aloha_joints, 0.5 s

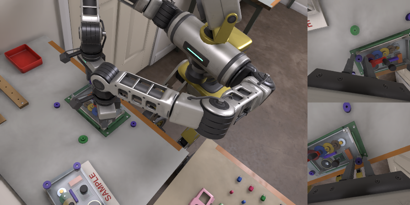R joints 120 48 -115 113 -73 81 60, 401 -197 56, 0 0 -100, -2 -100 0, 26. L joints 107 5 -103 75 -71 84 42, 465 -31 57, 0 0 -100, -43 -90 0, 25. Torso joints 254. Base. Camera 719 316 737, -51 -36 -78, -74 65 18
[1.862, 0.082, -1.790, 1.308, -1.236, 1.464, 0.732, 0.23, 2.091, 0.842, -2.012, 1.971, -1.270, 1.407, 1.044, 0.23, 0.254, 0.000, 0.000, 0.000]

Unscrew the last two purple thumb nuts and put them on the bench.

[1.795, 0.091, -1.693, 1.304, -1.328, 1.534, -0.451, 0.23, 2.175, 0.806, -2.121, 1.965, -1.217, 1.347, 2.212, 0.23, 0.254, 0.000, 0.000, 0.000]
